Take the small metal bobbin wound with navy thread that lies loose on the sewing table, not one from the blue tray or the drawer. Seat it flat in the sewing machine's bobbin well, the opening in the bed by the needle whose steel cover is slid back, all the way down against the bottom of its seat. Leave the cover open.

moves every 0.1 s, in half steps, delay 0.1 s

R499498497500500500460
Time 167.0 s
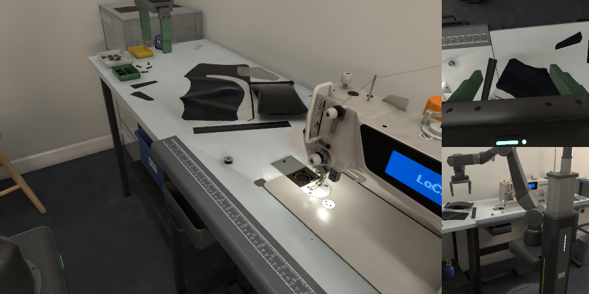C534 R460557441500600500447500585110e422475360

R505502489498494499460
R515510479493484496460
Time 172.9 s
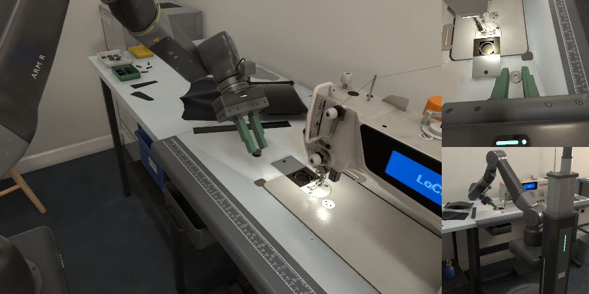C534 R522598390537571440415499448019e451495378

R575502484499498497500
R562500488
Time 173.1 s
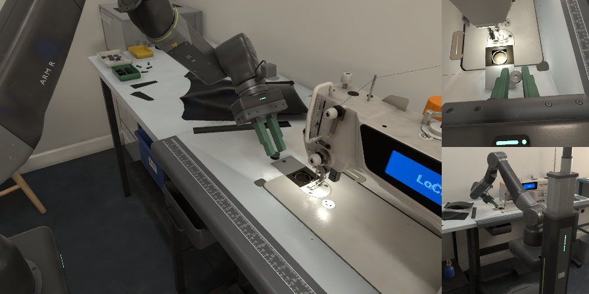C534 R532598389537571440415500448019e457498377

R544500493
R530500493
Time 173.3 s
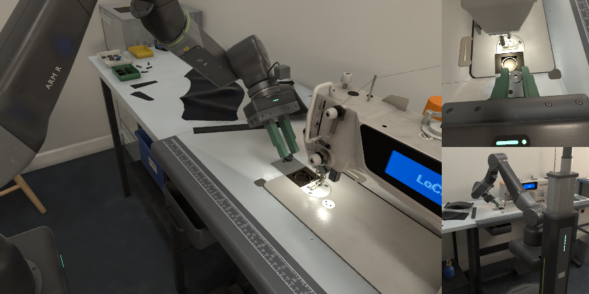C534 R537599388537570440415500447019e461500377

R513500496
hold
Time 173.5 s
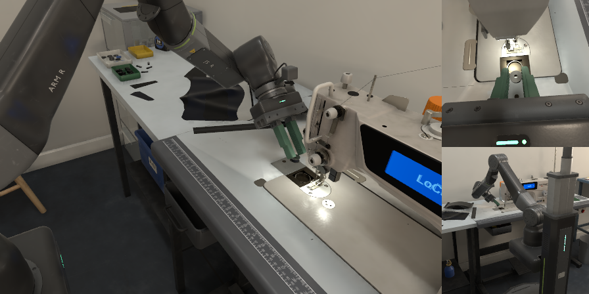C534 R540599387538570440415500447019e463501376

hold
R506504487
R513510478
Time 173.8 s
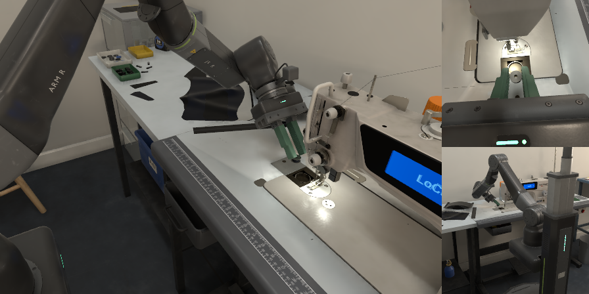C534 R541599387538570440415500447019e463501376

R518518473502500501500
R514524476
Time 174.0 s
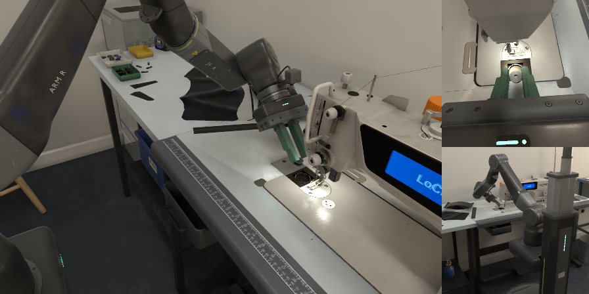C534 R542600385538570440415500447019e465502376

R511526483
R504524491
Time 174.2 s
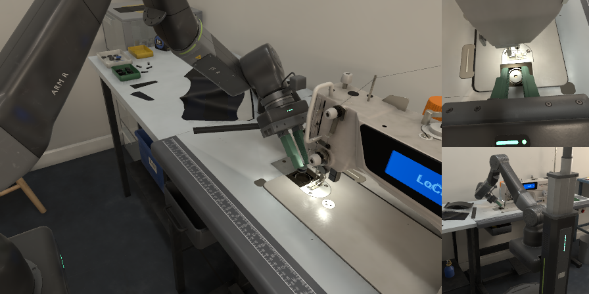C534 R544603382538571440415500447019e466503375

R500518496
R499512497
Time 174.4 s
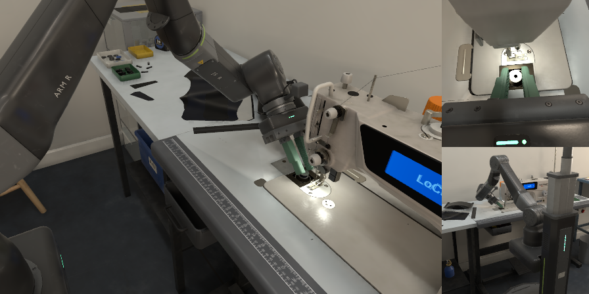C534 R545606381538571440415500447019e468504375

hold
hold
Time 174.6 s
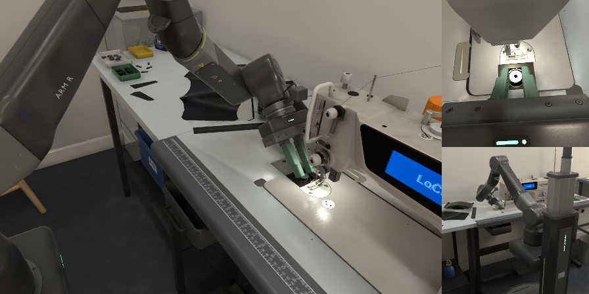C534 R545607381538571440415500447019e468505376

hold
R498500499500500500504
hold
